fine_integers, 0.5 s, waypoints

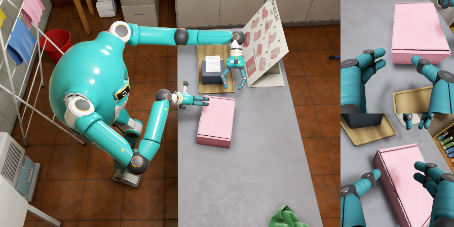R 522 47 137, 58 51 -64, 82 -29 50, 60, tips 0 -39 146, 12 38 147, -12 38 147. L 658 176 126, 9 -80 -59, -100 -8 -6, 47, tips 0 35 146, 12 -29 147, -12 -29 147. Base. Camera 706 -810 1386, -21 51 -84, 96 27 -7
52206,4685,13732,-21440,-18611,-13278,6002,0,-3899,14556,1152,3809,14657,-1152,3818,14697,65793,17575,12608,17246,-16430,9295,4662,0,3471,14557,1152,-2924,14697,-1151,-2877,14683,0,0,0

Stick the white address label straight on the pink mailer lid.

58645,3199,14720,-20439,-18659,-11261,6034,0,-3933,14556,1151,3833,14656,-1152,3861,14694,60484,28347,13867,12218,-20614,13808,2574,0,2087,14457,1151,-1912,14593,-1152,-1918,14579,-7,-23,0
